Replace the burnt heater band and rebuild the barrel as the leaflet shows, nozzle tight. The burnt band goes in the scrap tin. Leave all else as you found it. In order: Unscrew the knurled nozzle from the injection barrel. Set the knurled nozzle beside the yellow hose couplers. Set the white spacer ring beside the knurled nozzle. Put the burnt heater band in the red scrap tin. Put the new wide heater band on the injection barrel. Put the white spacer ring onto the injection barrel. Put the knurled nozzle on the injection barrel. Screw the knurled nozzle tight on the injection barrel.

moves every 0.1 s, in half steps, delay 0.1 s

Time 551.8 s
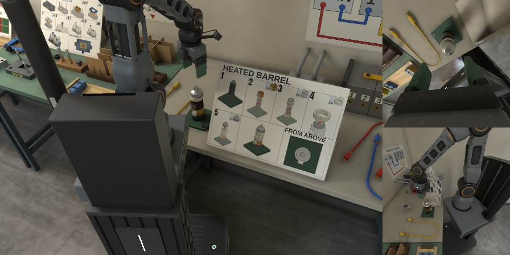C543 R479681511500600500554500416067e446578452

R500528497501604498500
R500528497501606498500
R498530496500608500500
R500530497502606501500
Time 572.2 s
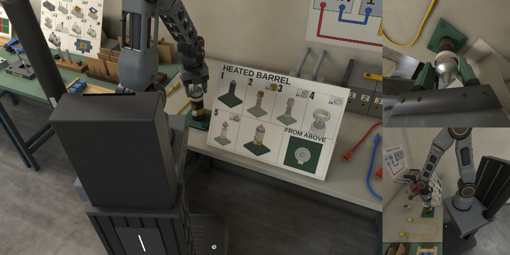C543 R479703509500600501599500516053e455582468

R500500500500620500500
R500500500500620500500
R500500500500620500500
R500500500500620500500
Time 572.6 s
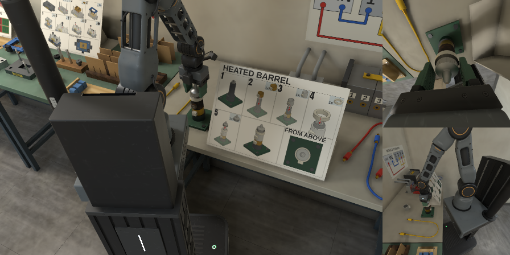C543 R479703509500600501575500434053e455582468

R500500500500620500500
R500500500500620500500
R500500500500620500500
R500500500500620500500
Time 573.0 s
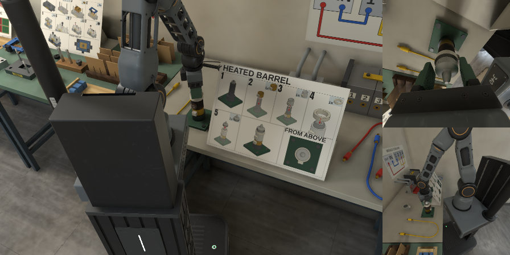C543 R479703509500600500497500400053e455582468

R500500500500620500500
R500500500501620498500
R500500500501620498500
R500500500502620501500
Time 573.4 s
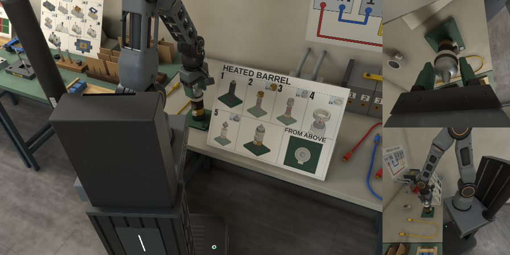C543 R479703509500600500421500438053e455582468

R500500500502620501500
R500500500500612500476
R498500499500572500500
R500500500500526500500
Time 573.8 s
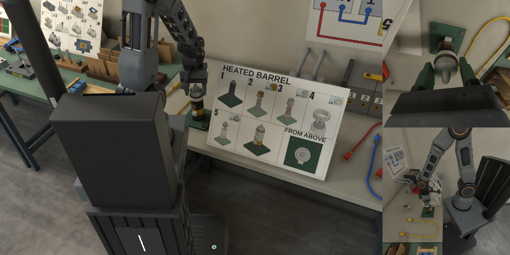C543 R479703509500600501402500520053e455582468

hold
hold
hold
hold
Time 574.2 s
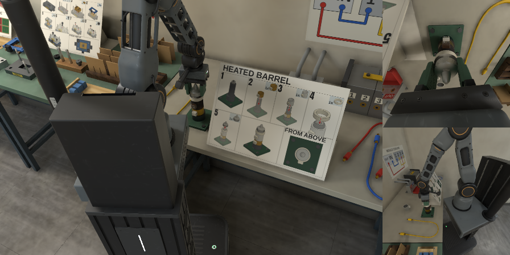C543 R479703509500600501405500531043e455582468

hold
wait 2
R497500500500452500500
R497500500500402500500
R497500500500380500500
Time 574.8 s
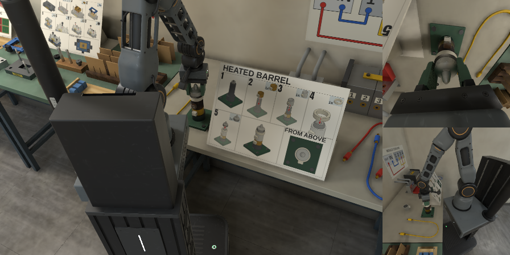C543 R479703509500600501400500498043e455582468

R497500500500380500500
R497500500500378500500
R499500502500378500500
R499500502500376500500
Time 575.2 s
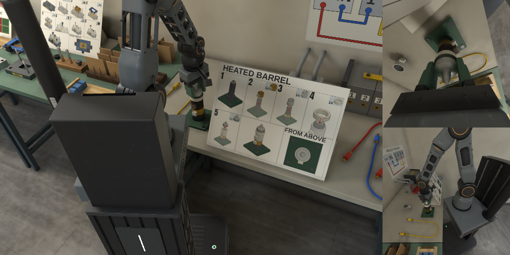C543 R479703509500600501429501429043e455582468

R499500502500378500500
R499500502501378498500
R499500502501378498500
R499500502501378498500
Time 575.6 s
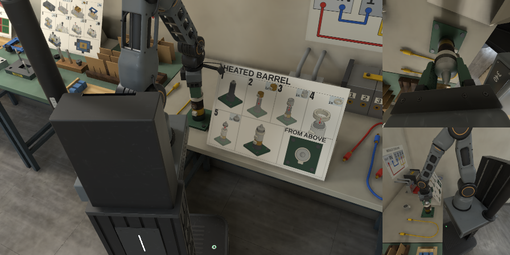C543 R479703509500600501509501400043e455582468

R499500502500378500500
R499500502500378500500
R499500502500378500500
R499500502500376500500
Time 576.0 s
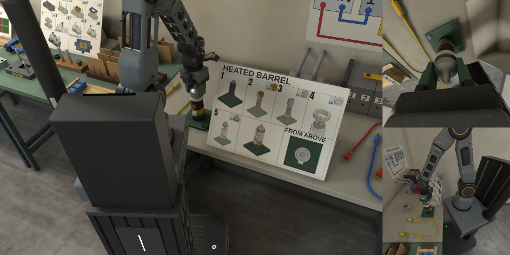C543 R479703509500600501583500444043e455582468

R499500502500378500500
R499500502500378500500
R499500502500378500500
R499500502500378500500
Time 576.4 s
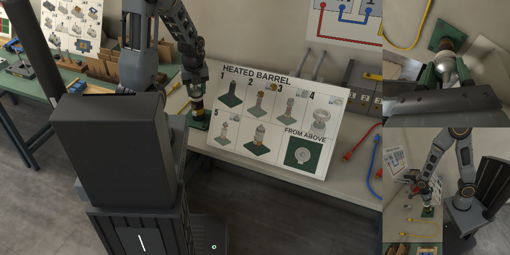C543 R479703509500600501596500528043e455582468

R498500503500386500511
R498500503500428500500
R498500503500470500500
hold
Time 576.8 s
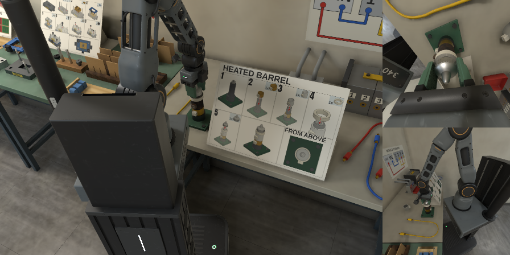C543 R479703509500600500560500580043e455582468

hold
hold
R501500498500508500500
R500500500500550500500
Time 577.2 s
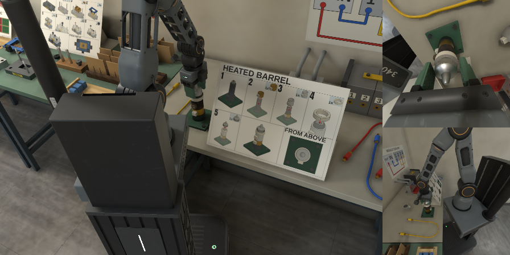C543 R479703509500600500559500581054e455582468

R500500500500594500500
R500500500500616500500
R500500500500618500500
R500500500500620500500
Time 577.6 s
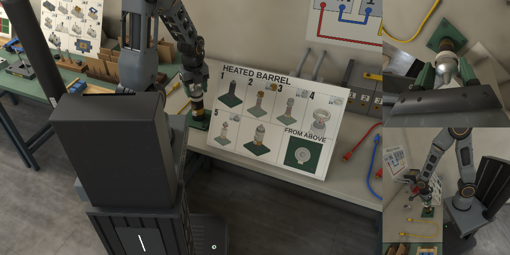C543 R479703509500600500599500516054e455582468

R500500500500620500500
R500500500500620500500
R500500500500620500500
R500500500500620500500
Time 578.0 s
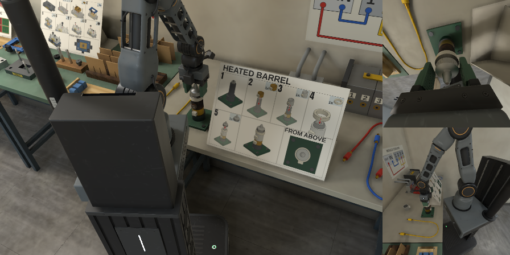C543 R479703509500600501575500434054e455582468

R500500500500620500500
R500500500500620500500
R500500500500620500500
R500500500500620500500
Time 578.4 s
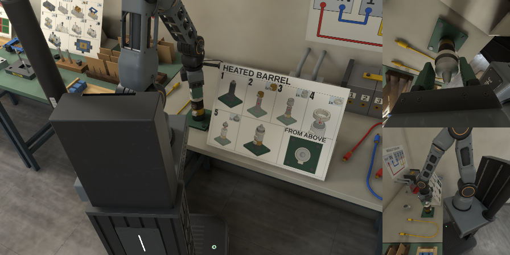C543 R479703509500600500508500400054e455582468

R500500500500620500500
R500500500500620500500
R500500500500622500500
R500500500501620498500
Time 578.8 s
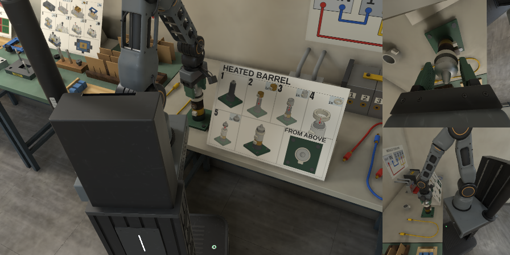C543 R479703509500600500429500430054e455582468

R500500500501620498500
R500500500500620500500
R500500500502612501476
R500500500500570500500
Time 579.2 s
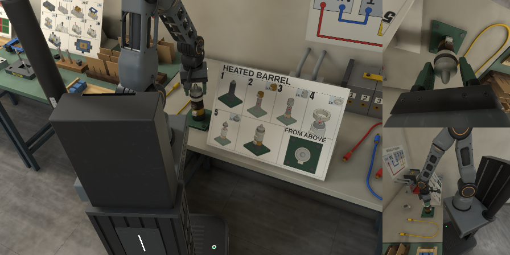C543 R479703509500600500401500510054e455582468

R498500499500528500500
R500500500
hold
hold
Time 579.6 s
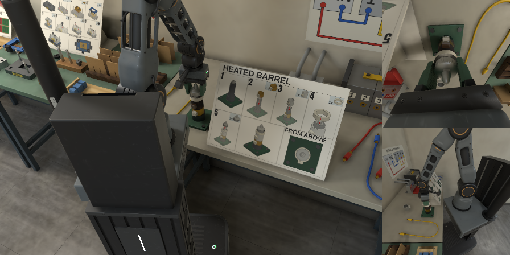C543 R479703509500600501405500532043e455582468

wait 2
R497500500500450500500
R497500500500400500500
R497500500500378500500
R497500500500378500500
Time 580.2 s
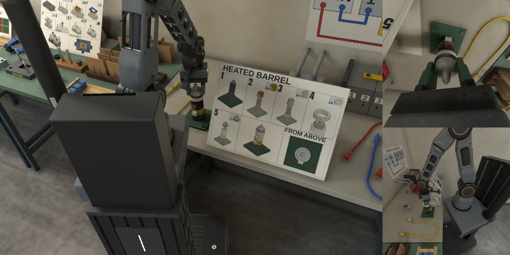C543 R479703509500600501400500499043e455582468

R498500499500378500500
R498500499500376500500
R500500500498376499500
R500500500498380499500
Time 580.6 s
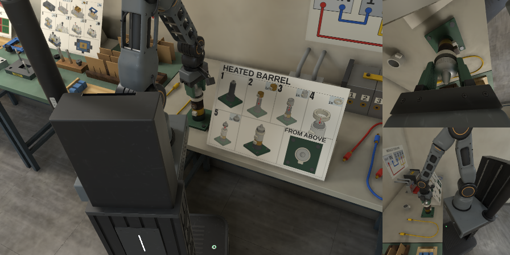C543 R479703509500600501438501422043e455582468

R499500502500380500500
R499500502500380500500
R499500502500378500500
R499500502500378500500
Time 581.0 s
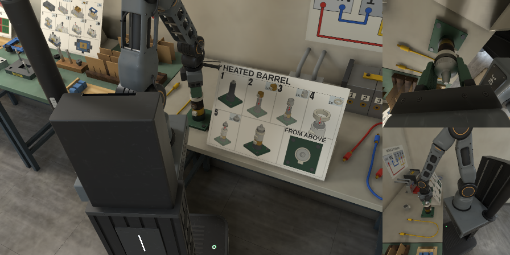C543 R479703509500600501521501402043e455582468

R499500502500380500500
R499500502500380500500
R499500502500380500500
R499500502500380500500
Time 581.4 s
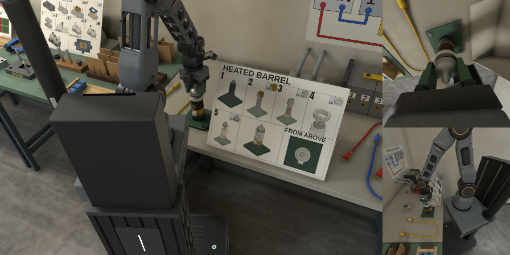C543 R479703509500600501589500454043e455582468

R498500503500380500500
R498500503500380500500
R498498503500378500500
R499496502500388500500
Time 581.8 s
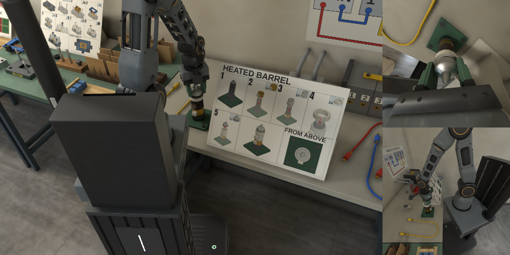C543 R479703509500600500587500549043e455582468

R499492502501428498500
R499490502
R499492502500496500500
hold
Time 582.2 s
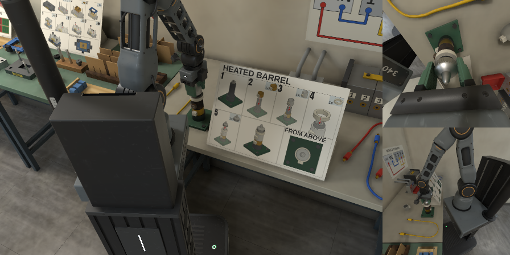C543 R479701509501600501559499581043e454582467

R500498500
hold
R500496500
R498484503
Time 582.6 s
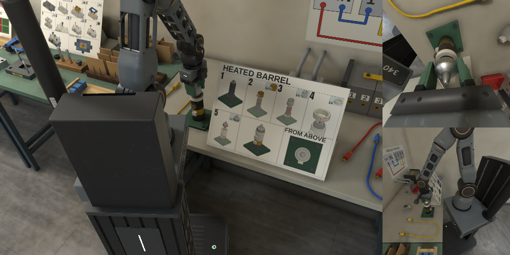C543 R479701509500600500559499581043e454582467

R496470509
R486462529500498500500
R476464554500494500500
R464478577500492500500
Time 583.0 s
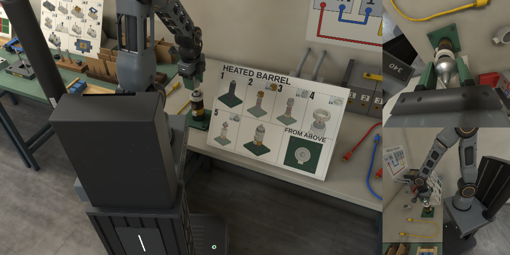C543 R477695513501600500558499581043e452581464

R459494591502492501500
R457500597502492501500
R456502594500492500500
R457510590500492500500
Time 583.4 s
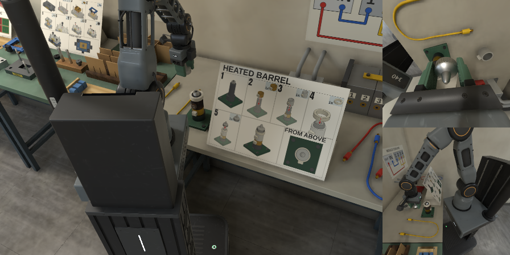C543 R468693533501600500553499585043e451583473

R461526585502492501500
R470554565
R482578542502496501500
R493594517
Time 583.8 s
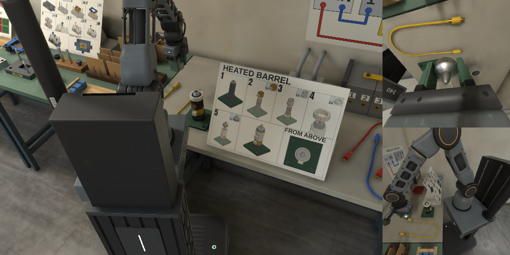C543 R461701548500600500549500587043e450590487

R498602506
R500604500
R503598500
R503578500
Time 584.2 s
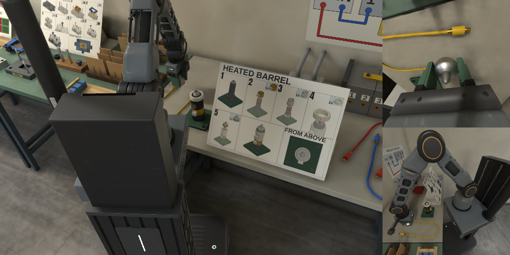C543 R460723550500600500548500587043e452601501

R501558498
R501540498
R501530498500500500522
R501516498
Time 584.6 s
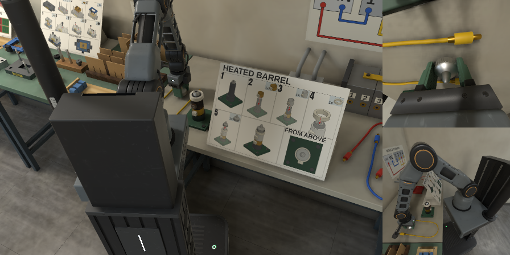C543 R461735550500600501549499587043e454610508

hold
R500498500
hold
hold
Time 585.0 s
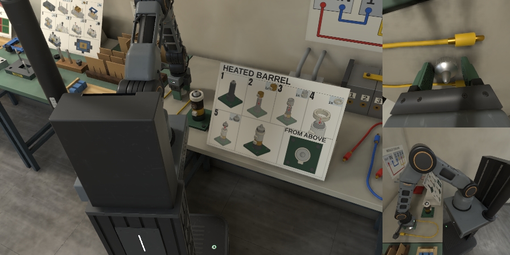C543 R461736550500600501549500587064e454611509

hold
hold
R500484500
R500464500
R500436500
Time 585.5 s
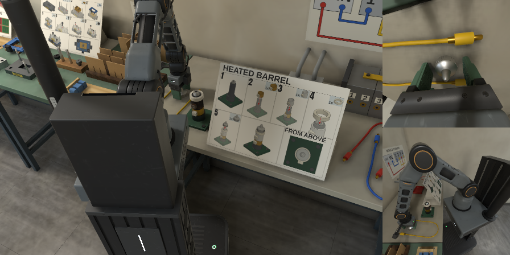C543 R461734550500600501549499587065e454610509

R500414500
R500398500
R501394496500502500500
R504394488500512500500
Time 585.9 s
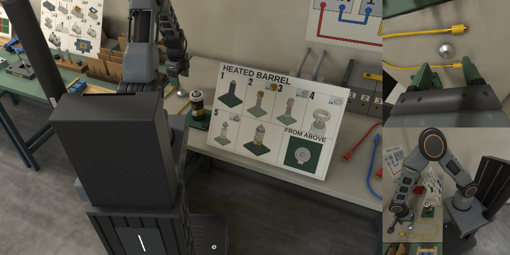C543 R461715550500600501549499587065e452600499

R512402474498528499508
R522422452500554500500
R534446429499580502500
R542472412499598502500
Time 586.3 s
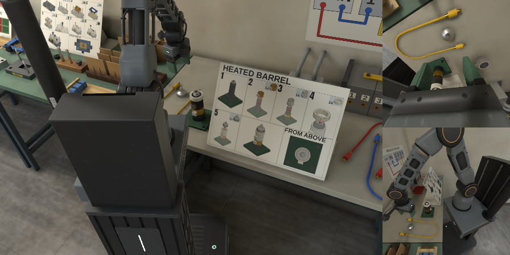C543 R464696542500600501571499570065e451588484

R542492407500606500500
R542500407500606500500
R544504408499604502500
R539514415497596500500
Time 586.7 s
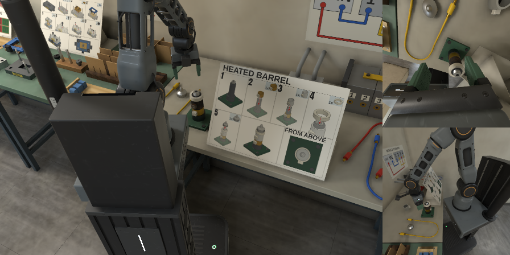C543 R472694523500600502600500502073e451582470

R534526426498582499500
R521544454498554499500
R511556478500528500500
R505552494
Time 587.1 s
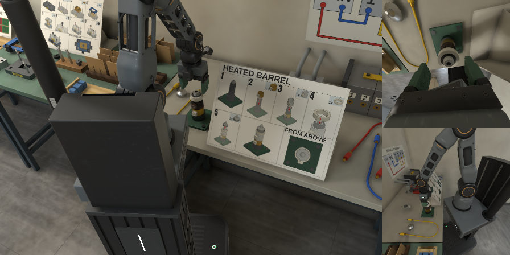C543 R478701510500600501588500453073e453581465

R502538497500502500465
R500520497
hold
hold
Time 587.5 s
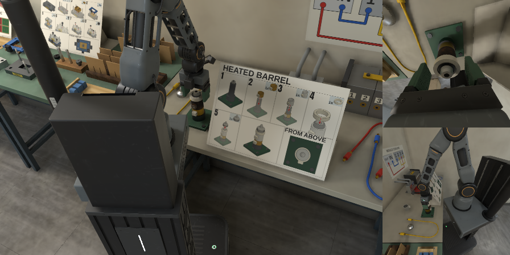C543 R479708509500600501587501451073e458584472

hold
hold
hold
R499500502
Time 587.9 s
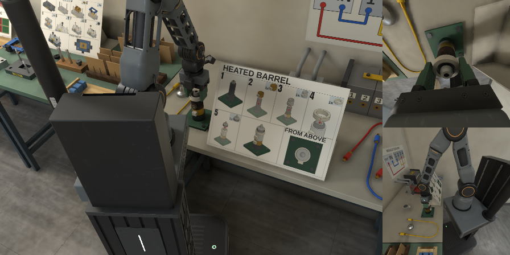C543 R479708509500600501587500451051e458584472

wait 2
R499484502500512500500
R499466502500526500500
R494446505500544500500
R485438511500562500500
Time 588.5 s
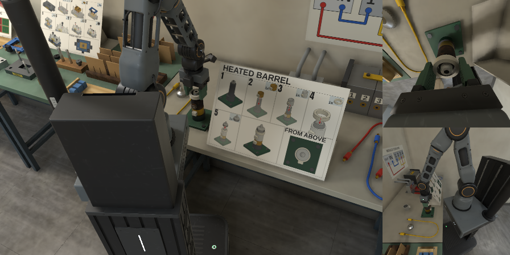C543 R479704509500600501583500444051e456583469

R465448524500578500500
R445468539500590500500
R428486552500598500500
R420498556502602501500
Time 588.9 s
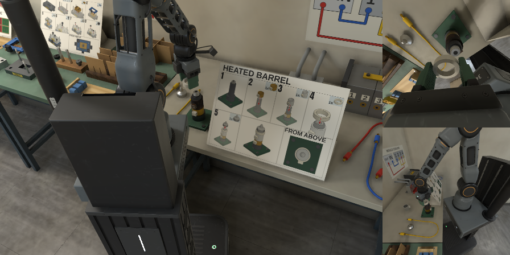C543 R472694514501600501542500409051e449580462

R417510556502600501500
R423524553502594501500
R442552542502572501500
R462578529502546501500
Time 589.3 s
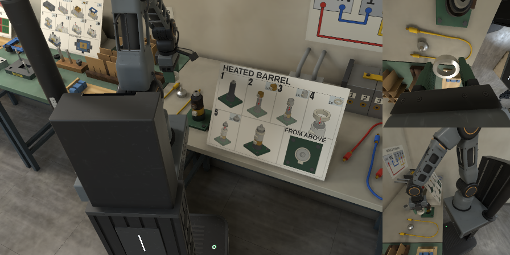C543 R455695526501600500471501404051e446582470

R482596514500522503500
R494604505
R500606500
R501600498
